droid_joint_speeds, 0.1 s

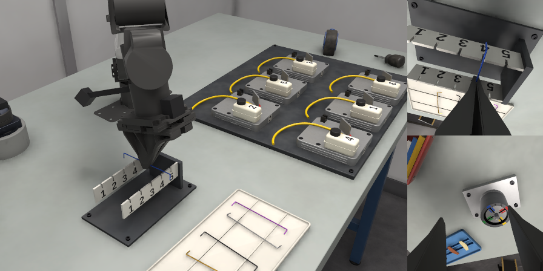R joints 1 21 79 76 91 3, 398 -296 122, 7 -2 -100, 4 100 -2, 75. L joints 37 11 103 52 96 41, 332 80 73, 27 -7 -96, -8 99 -9, 0. Camera 759 -290 483, -53 65 -54, 77 64 1

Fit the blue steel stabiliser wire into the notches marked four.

[0.00, 0.00, 0.00, 0.00, 0.00, 0.00, 0.00, 0.00, 0.00, 0.09, -0.08, 0.02, -0.02, 1.00]
